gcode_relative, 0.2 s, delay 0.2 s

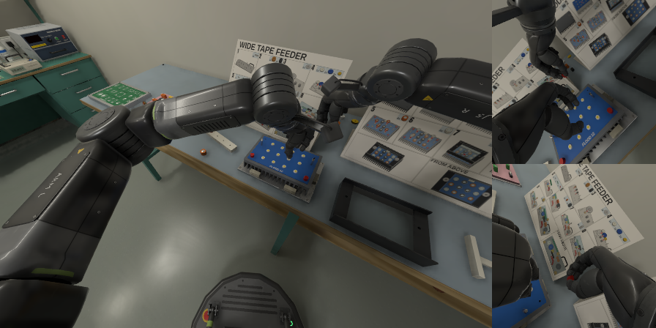R 568 -198 139, 3 0 -100, 98 18 3, 4, tips 15 35 124, 23 55 125, 6 54 125, -10 43 56, -22 41 51. L 475 -105 124, 3 -2 -100, -74 68 -3, 31, tips 15 -24 124, 24 -70 125, 6 -70 125, -10 -40 66, -21 -39 59. Base. Head 4 42. Camera 151 4 449, 63 5 -77, 7 -100 -1

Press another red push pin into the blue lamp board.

T1 G91 G1 X-21.5 Y4.2 Z-22.1 A0.0 B0.0 C0.0 S0.0
T2 G91 G1 X26.5 Y39.8 Z1.2 A0.1 B0.1 C3.9 S31.3
